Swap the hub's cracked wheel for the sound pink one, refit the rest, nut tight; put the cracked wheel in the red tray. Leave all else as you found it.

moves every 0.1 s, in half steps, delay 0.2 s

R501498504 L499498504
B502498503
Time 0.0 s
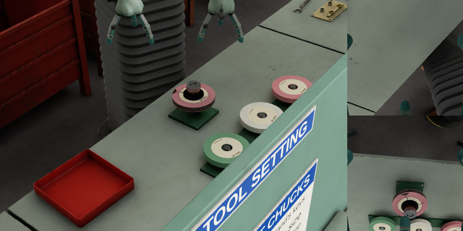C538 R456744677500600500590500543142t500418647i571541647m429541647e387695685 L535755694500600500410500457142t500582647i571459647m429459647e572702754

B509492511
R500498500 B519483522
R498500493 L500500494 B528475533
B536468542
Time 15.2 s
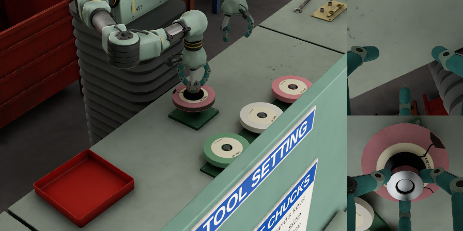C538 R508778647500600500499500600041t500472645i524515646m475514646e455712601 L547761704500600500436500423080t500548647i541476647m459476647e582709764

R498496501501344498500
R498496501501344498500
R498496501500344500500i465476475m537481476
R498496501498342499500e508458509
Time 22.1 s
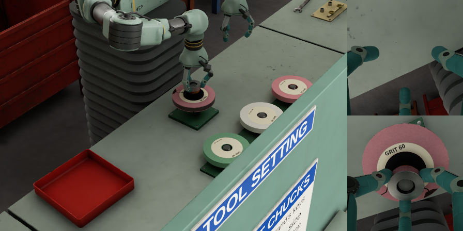C538 R508778647500600500400500495041t500472646i525515646m475515646e457700603 L547761704500600500436500423080t500548647i541476647m459476647e582709764

R496496499500342500500
R496496499500344500500
R496494499500344500500
R498496499500344500500
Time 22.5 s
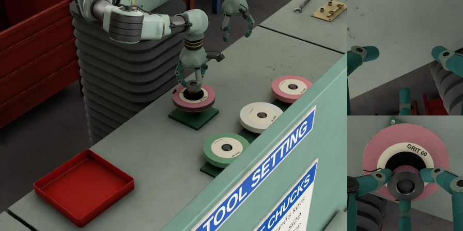C538 R508778647500600500439500421041t500472646i525515646m475514646e458695604 L548761704500600500436500423080t500548647i541476647m459476647e582709764

R498496499500344500500
R498496499500344500500
R498496499500344500500i464477475m537479475
R498494499500344500500e509472513
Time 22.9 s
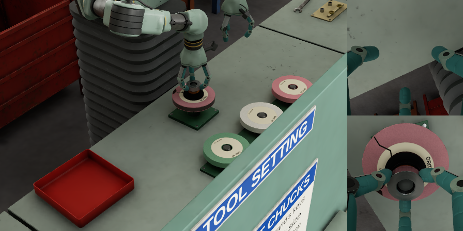C538 R508777647500600500520500402041t500472646i525515646m475514646e458691606 L547761704500600500436500423080t500548647i541476647m459476647e582709764

R498496499500356500500
R500494500500378500500
R500496500500414500500t500517493i480487490m521488490
R500496500500450500500t500501500i499500500m500499500
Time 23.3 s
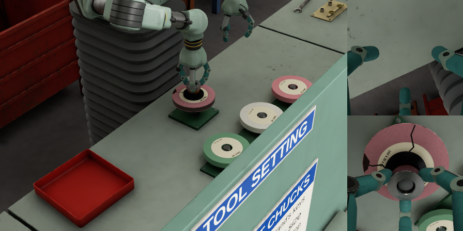C538 R508777647500600500586500449041t500472646i526515646m475515646e459687607 L547761704500600500436500423080t500548647i541476647m459476647e582709764

R500496500500490500500t500499500i501501500m499501500
R500496500500528500500t500498500i502502500m498502500
R498496501500570500500t500497499i503502500m498502500
R498498501501608498500t500493499i506504500m494503500
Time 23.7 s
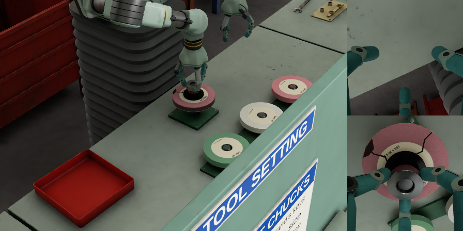C538 R508777647500600500596500474046t500469647i527516646m473515647e460685608 L547761704500600500436500423080t500548647i541476647m459476647e582709764

R498498501500634500500t500493499i505503500
R498498501500648500500t500495500
R498498501500654500500
R498498501500656500500t500500501e497524491
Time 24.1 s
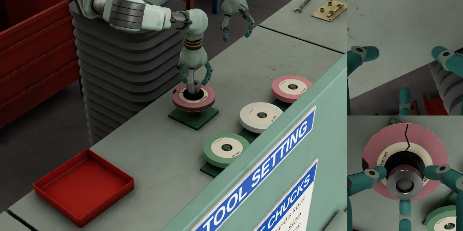C538 R508777647500600500567500426058t500462646i532519646m468518647e459687607 L547761704500600500436500423080t500548647i541476647m459476647e582709764

R496498501500656500500
R498498501500656500500
R498498501500656500500
R498498501500656500500
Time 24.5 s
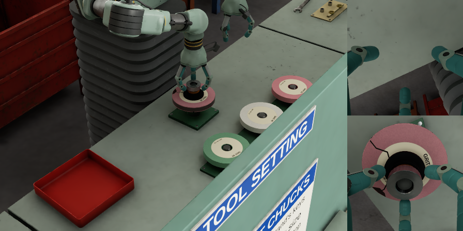C538 R508777647500600500488500401060t500462647i533519646m467519647e458691605 L547761704500600500436500423080t500548647i541476647m459476647e582709764

R498498501498656499500
R498498501498656499500
R498498501500656500500
R498498501500656500500
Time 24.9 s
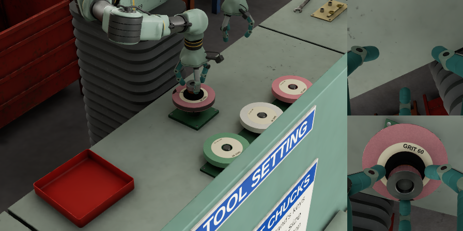C538 R508777647500600500417500445060t500462647i533519646m467519647e457696604 L547761704500600500436500423080t500548647i541476647m459476647e582709764

R498498501500656500500e494532492
R498498501500656500500
R498498501500656500500
R498498501500656500500
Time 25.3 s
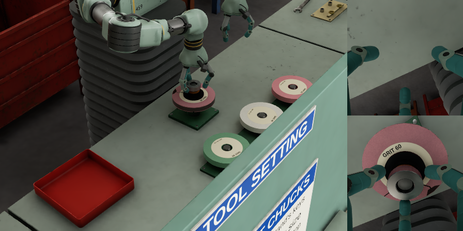C538 R508777647500600500404500527060t500462647i533519646m467519647e456701602 L547761704500600500436500423080t500548647i541476647m459476647e582709764

R498498501500656500500
R498498501500656500500
R498498501500656500500
R498498501500658500500
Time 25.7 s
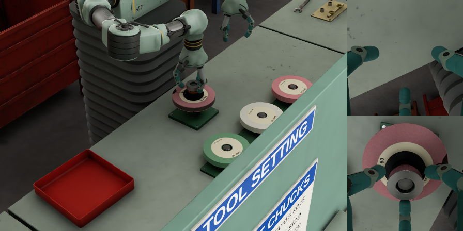C538 R508777647500600500458500591060t500462647i533519646m467519647e455707602 L547761704500600500436500423080t500548647i541476647m459476647e582709764

R498498501500644500500t500506500i496498500m504498500
R498498501500622500500
R498498501500586500500t500506500i496498500m504498500e500516500
Rt500506500i496498500m504498500
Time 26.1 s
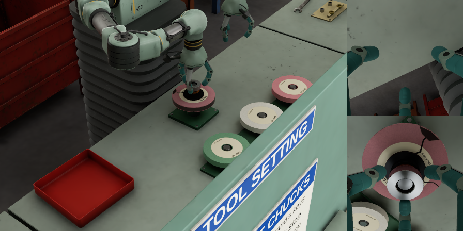C538 R508777647500600500539500592056t500464647i532518646m468518647e455714601 L547761704500600500436500423080t500548647i541476647m459476647e582709764

R500498500500522500500t500506500i496498500m504498500
Rt500501499i496498500m504498500
R499498502t500500499i499499500m504497500
Rt500513496i486492495m514492495
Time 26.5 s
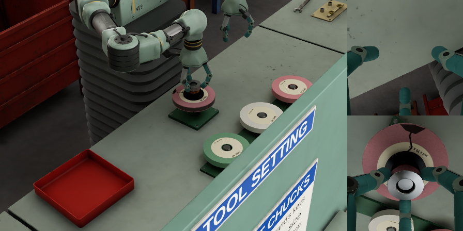C538 R508777647500600500564500577047t500470647i528516646m473516647e455716601 L547761704500600500436500423080t500548647i541476647m459476647e582709764

R498498501500494500500t500526489i472484485m527484485
R498496501500474500500t500535483i462478475m537479475
R498496501500448500500
R499496502500410500500t500532483i464478476
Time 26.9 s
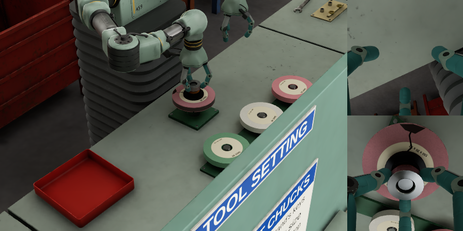C538 R508777647500600500564500577043t500471646i526516646m475515646e455716601 L547761704500600500436500423080t500548647i541476647m459476647e582709764

R499496504500378500500
R499496504500358500500
R497494503500348500500
R497496503500344500500
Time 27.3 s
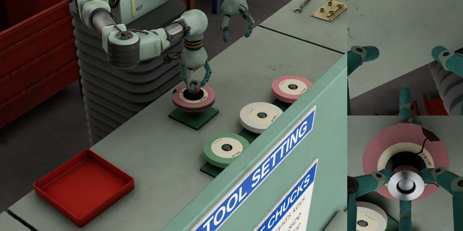C538 R508777647500600500520500598042t500472646i525516646m475515646e455713601 L547761704500600500436500423080t500548647i541476647m459476647e582709764

R497496503500344500500
R497496503500344500500
R497496503500344500500
R496496501500344500500
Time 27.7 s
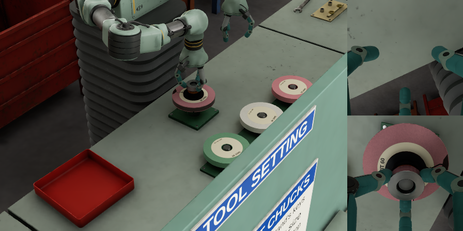C538 R508777647500600500439500579042t500472646i525516646m475515646e456707602 L548761704500600500436500423080t500548647i541476647m459476647e582709764

R496494501500344500500
R496496501500344500500
R496496501500342500500
R496496499500342500500e507464511
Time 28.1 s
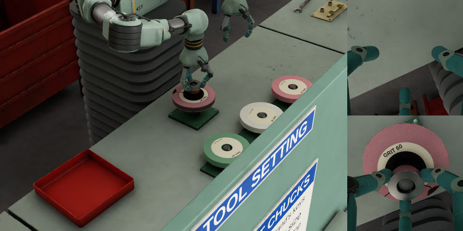C538 R508777647500600500400500506042t500472646i525516646m475515646e457701603 L548761704500600500436500423080t500548647i541476647m459476647e582709764

R496496499500344500500
R496496499500344500500
R496496499500344500500
R498496499500344500500
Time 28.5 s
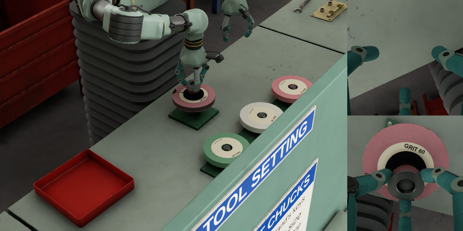C538 R508777647500600500431500428042t500472646i525516646m475515646e457695604 L548761704500600500436500423080t500548647i541476647m459476647e582709764

R499496498500344500500
R499496498500344500500t500531484i465477476m536478475
R499496498501344498500
R499496498501344498500
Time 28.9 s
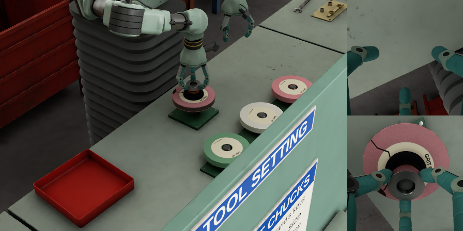C538 R508777647500600500510500400042t500472646i525516646m475515646e458691606 L547761704500600500436500423080t500548647i541476647m459476647e582709764

R500496500500346500500
R500496500500366500500
R500496500500394500500t500524489i472482484m528483483
R500496500500434500500t500509497i490493496m511494496
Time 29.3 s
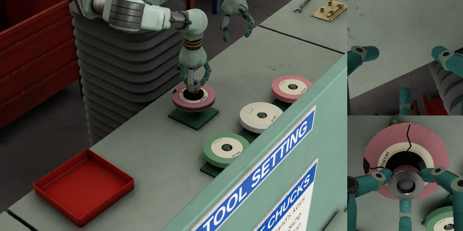C538 R508777647500600500581500442042t500472646i526515646m475515646e459687607 L547761704500600500436500423080t500548647i541476647m459476647e582709764

R500496500500468500500t500499500i501500500m499500500
R499496502500510500500t500498500i502501500m498501500e503496503
R499496502500548500500t500498500i502502500m498502500
R499496502500590500500t500497500i503502500m497502500
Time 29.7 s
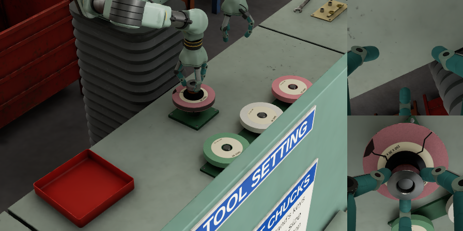C538 R508777647500600500597500475045t500470647i527516646m474515646e459685608 L547761704500600500436500423080t500548647i541476647m459476647e582709764

R498498501500622500500t500493499i505503500m495503500
R498498501498644499500t500493499
R496498501498652499500t500496500m496502500
R496498501500656500500
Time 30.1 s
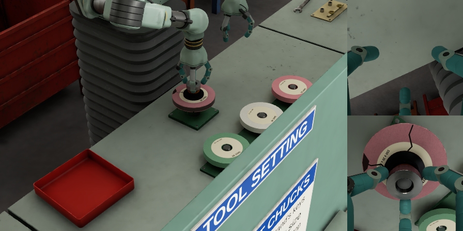C538 R508777647500600500574500433055t500464646i531518646m470518646e459686608 L547761704500600500436500423080t500548647i541476647m459476647e582709764

R498498501501656498500
R498498501500656500500
R498498501500656500500
R498498501500656500500
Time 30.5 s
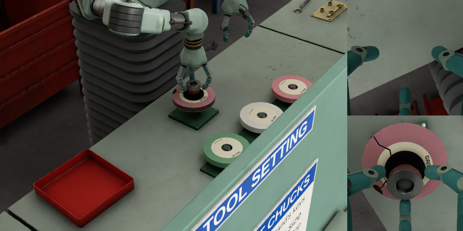C538 R508777647500600500498500400060t500462647i533519646m467519646e458690606 L547761704500600500436500423080t500548647i541476647m459476647e582709764

R498498501500656500500
R498498501500656500500
R498498501500656500500e498528493
R498498501500656500500
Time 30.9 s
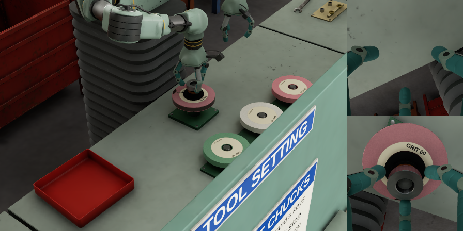C538 R508777647500600500423500436060t500462647i533519646m467519646e457695604 L547761704500600500436500423080t500548647i541476647m459476647e582709764

R498498499498656499500
R498498501500656500500
R498498501500656500500
R498498501500656500500
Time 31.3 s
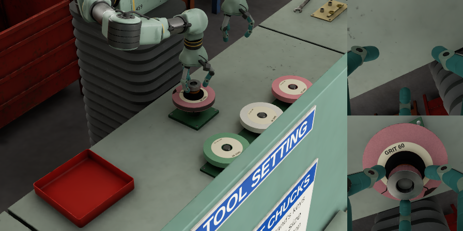C538 R508777647500600500401500517060t500462647i533519646m467519646e456699603 L547761704500600500436500423080t500548647i541476647m459476647e582709764

R498498501500656500500
R499498502500656500500
R499498502500656500500
R499498502500656500500
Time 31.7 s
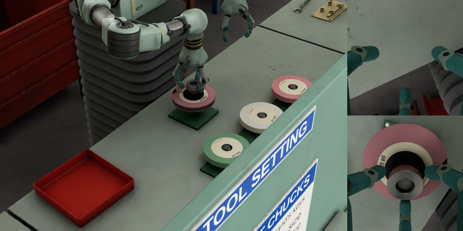C538 R508777647500600500449500586060t500462647i533519646m467519646e456706602 L547761704500600500436500423080t500548647i541476647m459476647e582709764

R498498501500652500500t500504500i497498500m503498500e502536501
R498498501500634500500t500505500m504498500
R498498501500606500500t500505500i497498500m504498500
R498498501500566500500t500505500i497498500m504498500
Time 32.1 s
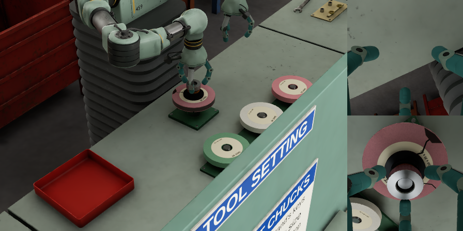C538 R508777647500600500531500595057t500464647i532519646m468519646e455712601 L547761704500600500436500423080t500548647i541476647m459476647e582709764

R498498501500534500500t500505500i497498500m504498500
Rt500505500i497498500m504498500
Rt500499500i497498501m504497500
Rt500501499i500500501m500499500
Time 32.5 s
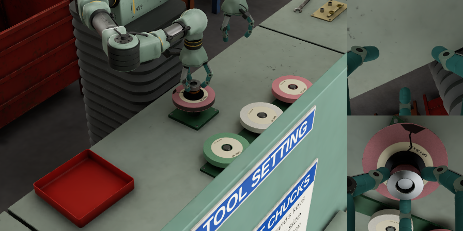C538 R508777647500600500564500577048t500469647i528517646m472516646e455715601 L547761704500600500436500423080t500548647i541476647m459476647e582709764

Rt500514495i485491494m515491494
R498498501t500526489i472483484m529483484
R498498501500496500500t500534483i463478475m538478474
R498496501500476500500m537479475
R498496501500448500500t500531484i465479477
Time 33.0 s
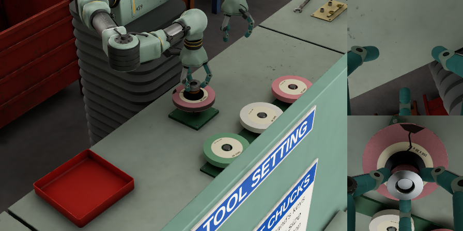C538 R508777647500600500564500577044t500470646i526515646m474515646e455716601 L547761704500600500436500423080t500548647i541476647m459476647e582709764

R499494502500410500500
R499494502500378500500m535478476
R498494501500358500500
R498494501500348500500
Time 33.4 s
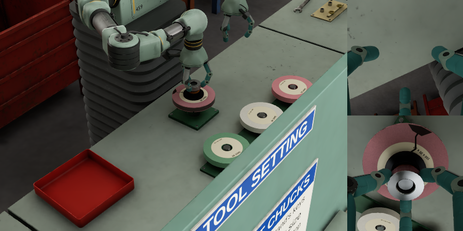C538 R508777647500600500545500589042t500472646i526515646m475516646e455714601 L547761704500600500436500423080t500548647i541476647m459476647e582709764

R498496501500344500500
R498496501500344500500
R498494501500344500500
R498494501500344500500e508458509
